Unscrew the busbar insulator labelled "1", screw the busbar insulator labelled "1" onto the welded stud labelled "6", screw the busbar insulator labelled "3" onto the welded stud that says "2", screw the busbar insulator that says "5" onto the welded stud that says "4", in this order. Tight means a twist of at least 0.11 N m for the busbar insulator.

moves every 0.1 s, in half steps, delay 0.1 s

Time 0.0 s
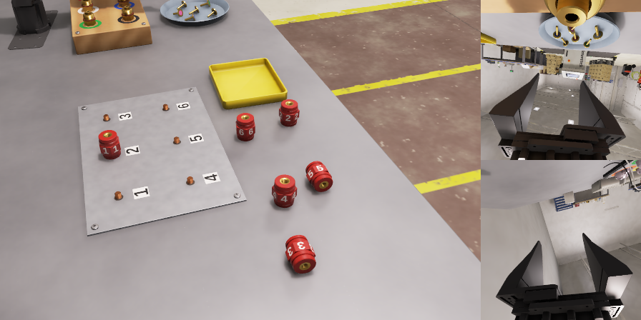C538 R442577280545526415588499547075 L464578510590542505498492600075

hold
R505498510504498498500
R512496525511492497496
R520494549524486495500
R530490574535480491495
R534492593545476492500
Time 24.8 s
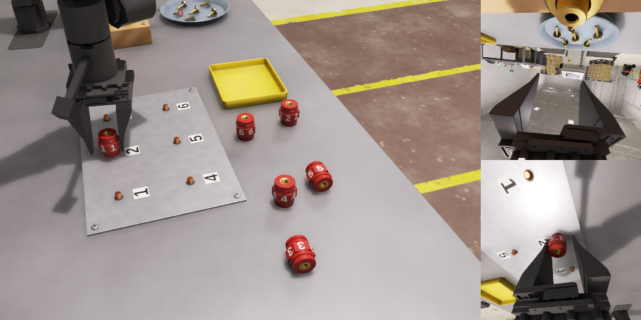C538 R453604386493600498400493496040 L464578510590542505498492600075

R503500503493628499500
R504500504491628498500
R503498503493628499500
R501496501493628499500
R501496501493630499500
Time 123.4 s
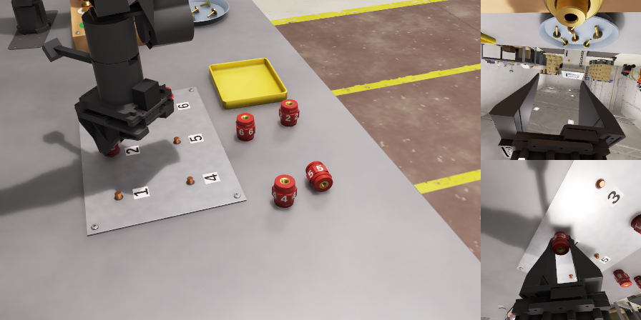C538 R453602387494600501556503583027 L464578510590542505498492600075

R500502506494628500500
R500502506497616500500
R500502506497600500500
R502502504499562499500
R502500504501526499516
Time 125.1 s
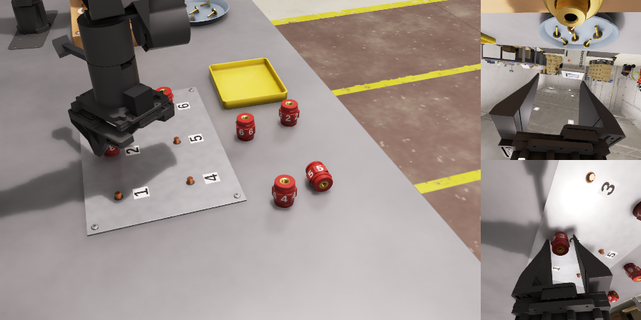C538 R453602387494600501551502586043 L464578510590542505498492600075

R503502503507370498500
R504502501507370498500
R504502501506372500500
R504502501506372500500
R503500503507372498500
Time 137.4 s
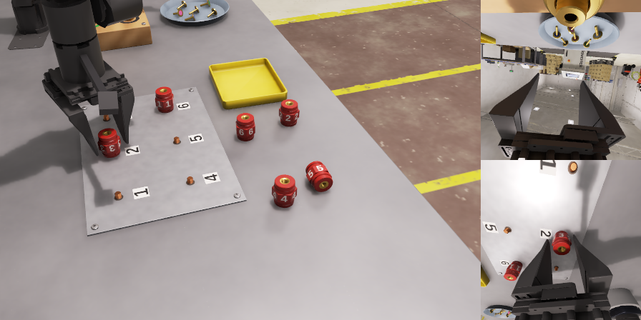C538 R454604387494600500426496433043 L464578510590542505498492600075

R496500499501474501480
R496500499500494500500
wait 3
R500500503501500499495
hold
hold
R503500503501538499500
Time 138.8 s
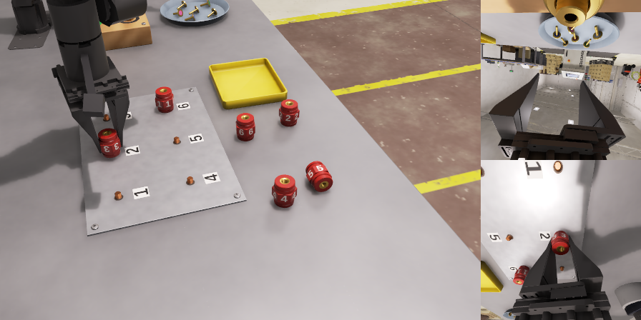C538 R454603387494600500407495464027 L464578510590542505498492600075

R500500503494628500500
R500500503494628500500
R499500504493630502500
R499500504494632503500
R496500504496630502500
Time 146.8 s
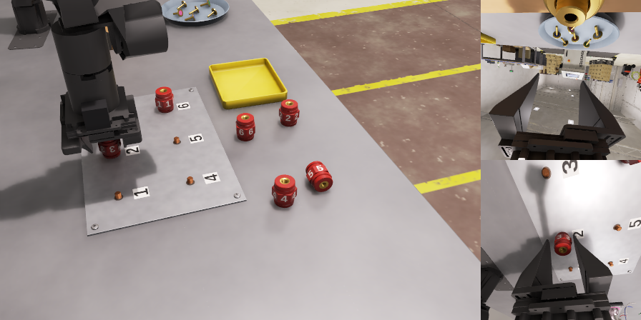C538 R453603388494600501593505538043 L464578510590542505498492600075

R506500500508372497500
R504500501508370497500
R506500503507370498500
R509500502507372498500
R507500501507372498500
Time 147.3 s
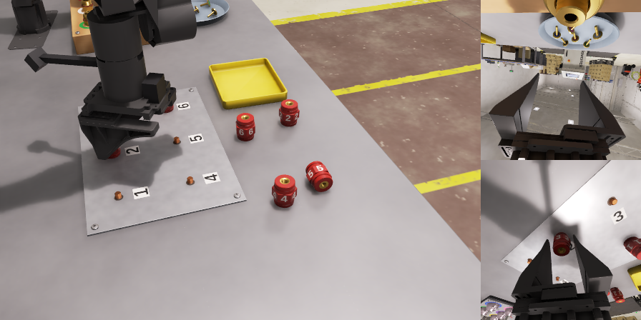C538 R453603387494600501509500600043 L464578510590542505498492600075

R504502501507372498500
R501502501507372498500
R501500501507372498500
R500500500507372498500
R499500499507370498500
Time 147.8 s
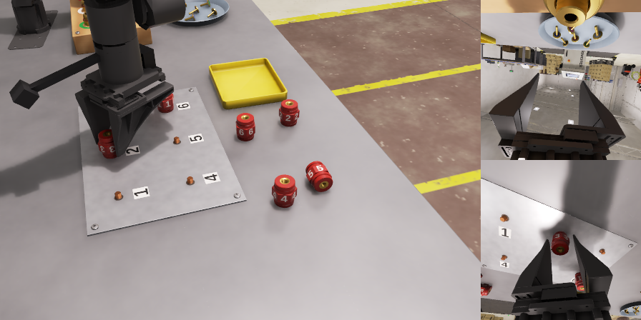C538 R453603387494600500415495553043 L464578510590542505498492600075

R499500499507372498500
R500500500507372498500
R500502503507374498500
R499502501506384500500
R497502500506400500500
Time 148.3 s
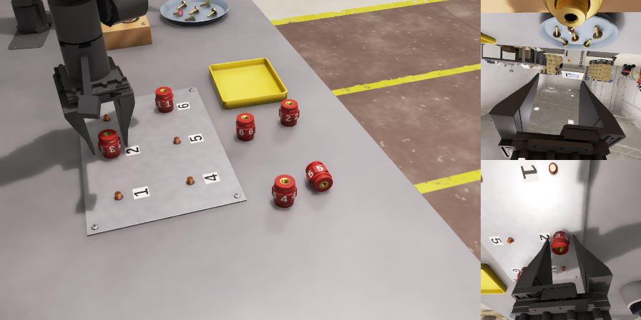C538 R454604387494600500414495449043 L464578510590542505498492600075

R497500500503438500500
R497500500501474499480
R499500499500494500500
hold
hold
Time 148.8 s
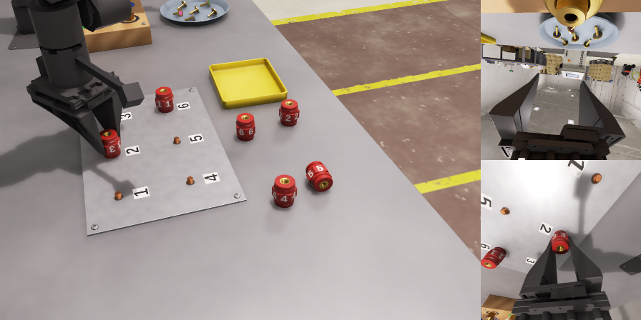C538 R453604387494600500446497416027 L464578510590542505498492600075

hold
R500500500500498500495
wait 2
R501502501499536499500
R504502501496576499500
R504502501494608500500
R503502500493620502500
R501504501493628502500
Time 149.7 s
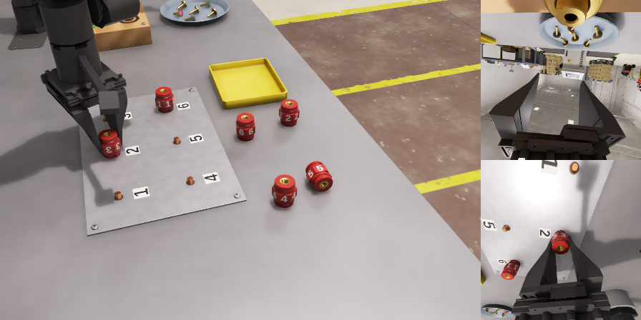C538 R454604387495600500416495445027 L464578510590542505498492600075

R501504501493630502500
R500504500493630502500
R499504501493630502500
R499504501493628502500
R499504501494628503500
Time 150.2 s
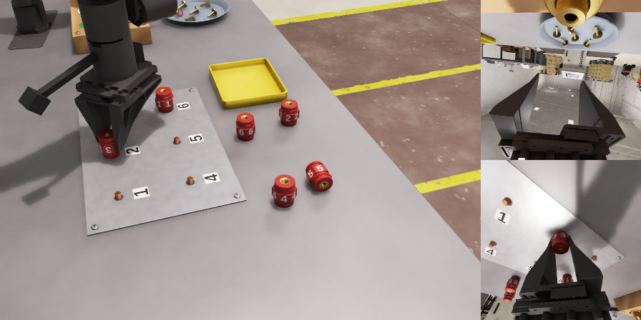C538 R454603387495600500413496550027 L464578510590542505498492600075

R496502502496628502500
R493500502496630502500
R493500502496630502500
R493500502496630502500
R494500503497630503500
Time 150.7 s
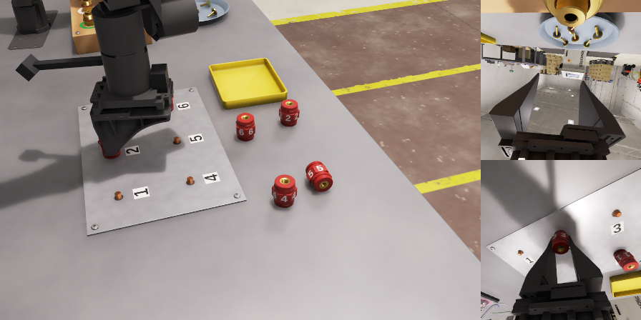C538 R454603387495600500505500600027 L464578510590542505498492600075

R494502503497630503500
R494502503497628503500
R494502503496626502500
R496502504496616502500
R496502504499600501500
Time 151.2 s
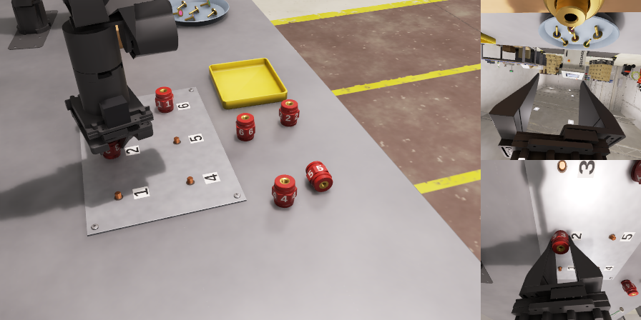C538 R453603387495600500591505541027 L464578510590542505498492600075

R497502503500562500500
R497502503500526500516
hold
R497500503
hold
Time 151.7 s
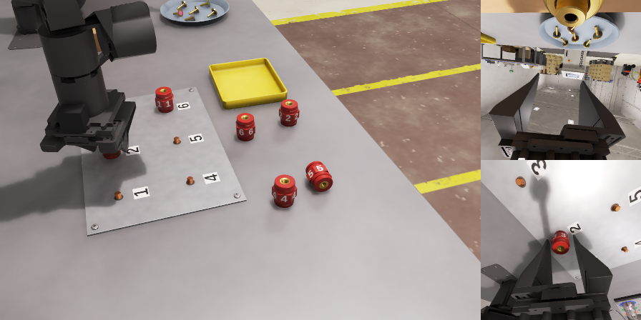C538 R453604387495600501600505496043 L464578510590542505498492600075

R499500501503496500500
R502500504504464498500
R504500504506426500500
R507500504507396498500
R510498501508382497500
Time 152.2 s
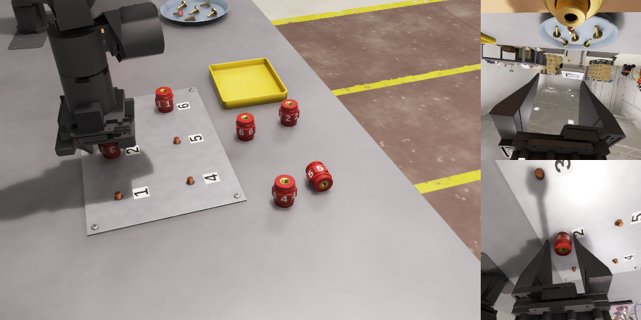C538 R453604387494600501596506529043 L464578510590542505498492600075

R507498501508374497500
R507500501507372498500
R506500503507372498500
R506500503507370498500
R507500501507372498500
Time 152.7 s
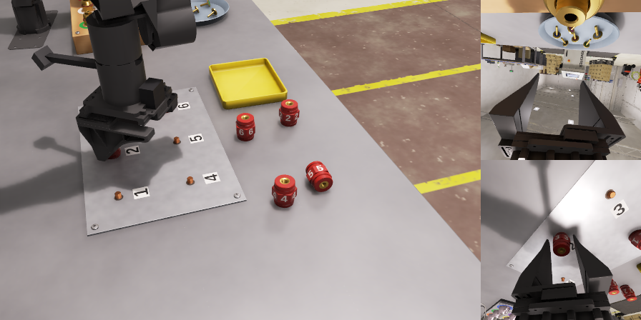C538 R453604387494600501519501598043 L464578510590542505498492600075

R506502500507372498500
R504502501506372500500
R503502503506372500500
R503500503507372498500
R501500499507372498500
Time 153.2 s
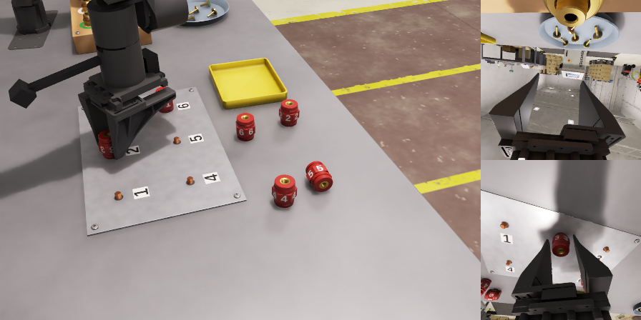C538 R453604387494600500422495562043 L464578510590542505498492600075

R499500499507370498500
R499500499506372500500
R499500501506370500500
R499502501508374500500
R497502500507384501500
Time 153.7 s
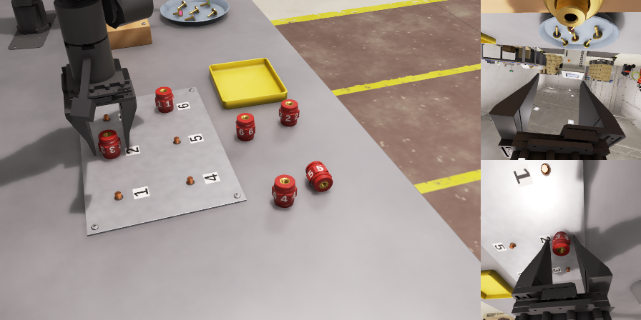C538 R454604387494600499410495458043 L464578510590542505498492600075

R497502500506402500500
R497500500503438500500
R496500499501472499480
hold
hold
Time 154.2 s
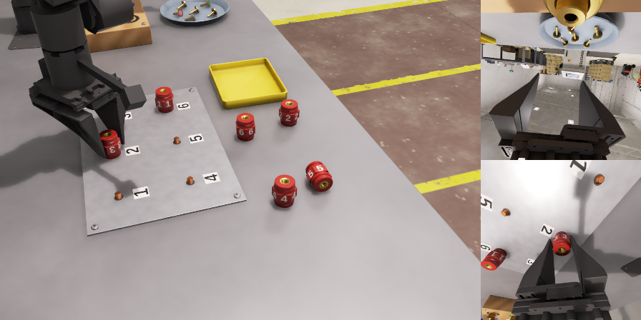C538 R454605387494600499447497416027 L464578510590542505498492600075

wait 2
R500500500500500500495
hold
R499500501
hold
R500500500500504500500
R501500501497534500500
R504500504496570499500
R506500503494604500500
R504500501494620500500
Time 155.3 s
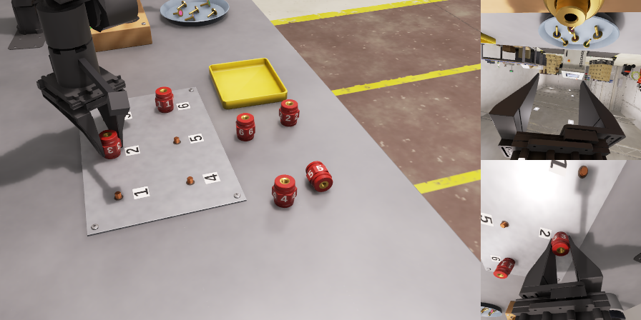C538 R454605387495600499423495436027 L464578510590542505498492600075

R503500503494624500500
R502500504493628499500
R502500504494630500500
R500500503494630500500
R500500503494628500500
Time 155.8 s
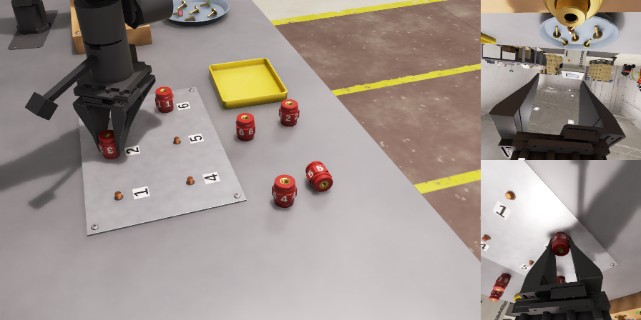C538 R454604386495600500408495538027 L464578510590542505498492600075

R499500504494628500500
R497500503496630502500
R494498503496630502500
R496498502496630502500
R496498502496626502500
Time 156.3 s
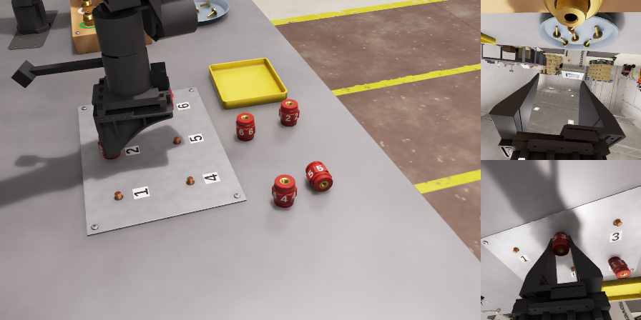C538 R454604387495600500491499600027 L464578510590542505498492600075

R494496503497616500500
R494496503497602500500
R497496503499584501500
R497496503500568503500
R497496503501550501500
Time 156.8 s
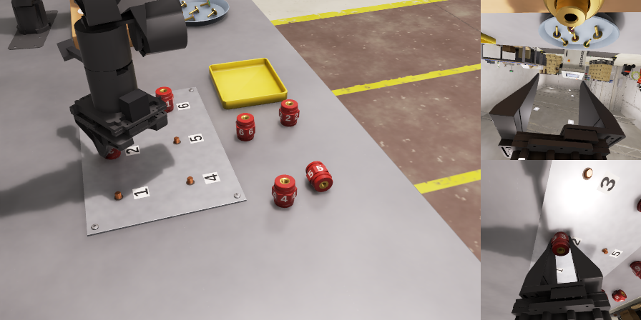C538 R453604387495600500570503571027 L464578510590542505498492600075

R497496503501538501500
hold
R497496503503512500500
hold
hold
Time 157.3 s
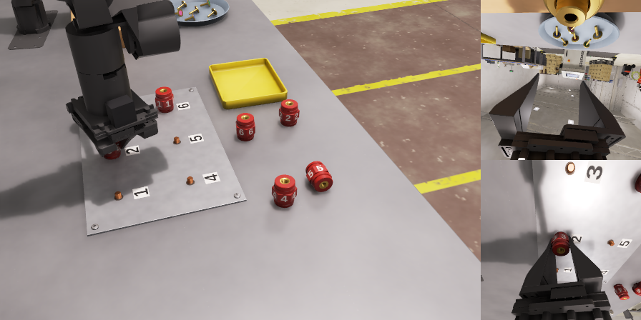C538 R453604387496600501581503558027 L464578510590542505498492600075

R497496503501510501523
hold
hold
hold
hold
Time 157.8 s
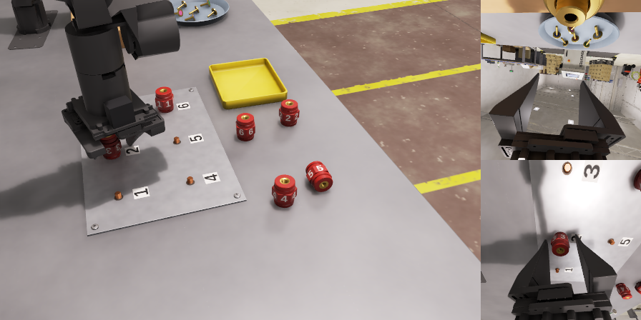C538 R453604387495600500583504556050 L464578510590542505498492600075

hold
R499474501503502500500
R504452501504502498504
R517430499505496494500
R534424496508488486500
R558438491512476475500
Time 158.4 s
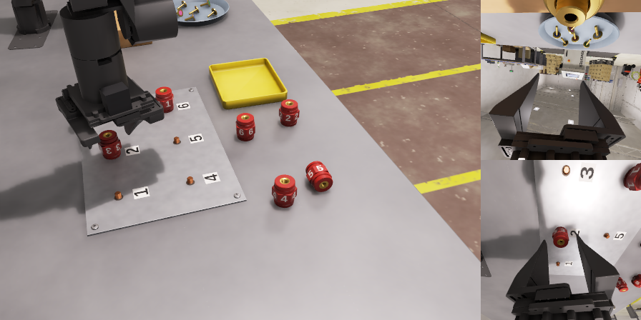C538 R454597387496600502583503556054 L464578510590542505498492600075

R579464488516466465503
R590482482512462460500
R590490479510460457500
R591492481505460456500
R591494483500462456503
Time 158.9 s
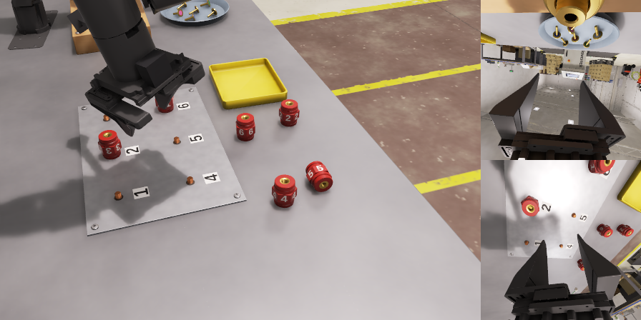C538 R471590383521597513562477575057 L464578510590542505498492600075

R591496483494462459500
R594494483490462461500
R601494482484460467500
R610494478479458473500
R615500475474456478500
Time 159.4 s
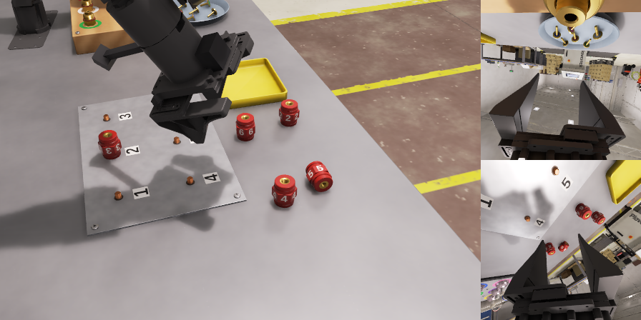C538 R493589379546587519525467591060 L464578510590542505498492600075

R612508473470456483500
R609512470467456486500
R602514469468458487500
R582524473476468491500
R559538481484480494500
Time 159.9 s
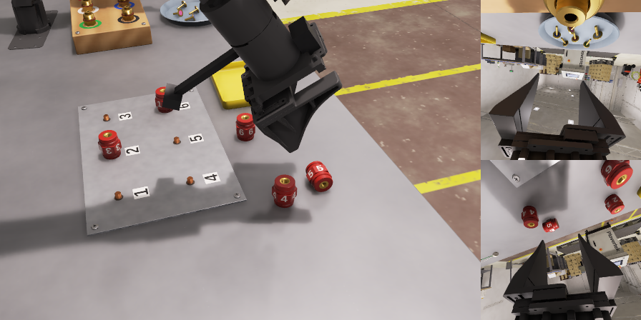C538 R519590373552584516485491598060 L464578510590542505498492600075

R532546486491490498500
R514540491494496500500
R505526494
R500518494
hold
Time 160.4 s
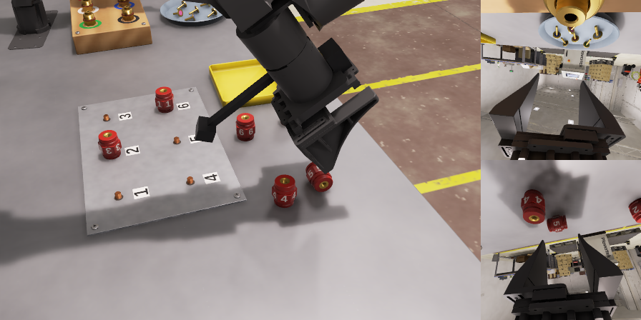C538 R526596371553584515475499597060 L464578510590542505498492600075

hold
R497526497499498504500
R499540499500496506494
R499552499502494504500
R499554499500496503500
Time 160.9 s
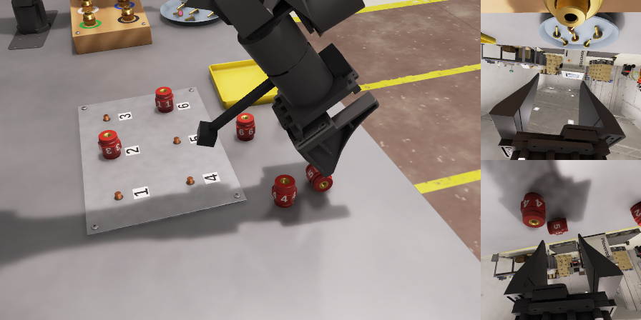C538 R526599371552584515474498597054 L464578510590542505498492600075

R498544496
R500532494
hold
hold
hold
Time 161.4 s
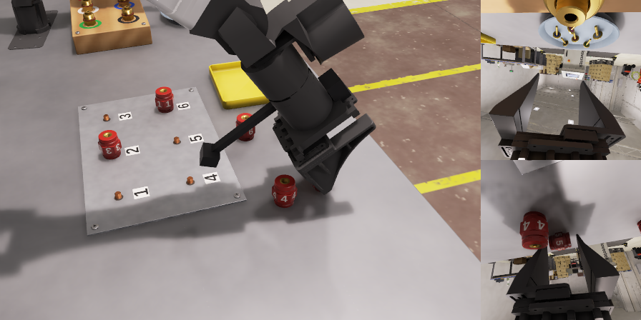C538 R527605370551584516473498596054 L464578510590542505498492600075

R497514497500498503476
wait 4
R498514496499500501494
hold
R498514496
hold
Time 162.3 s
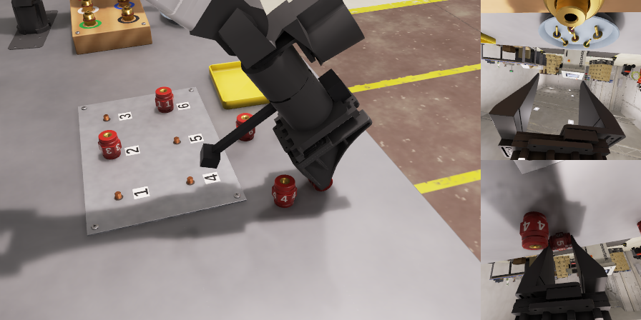C538 R527605370551584517473498596035 L464578510590542505498492600075

hold
R501478499500500500500
R503446500500498497500
R492422503501490496500
R475412512501478493500
R447428528503462494500
R424454536501450496500
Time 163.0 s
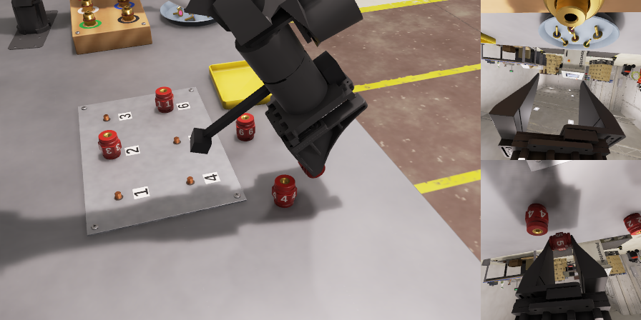C538 R523598372548586520466497594035 L464578510590542505498492600075

R403482544503444500500
R396498545501440501500
R396502543503442500500
R400504541506444497500
R415508533507452495500
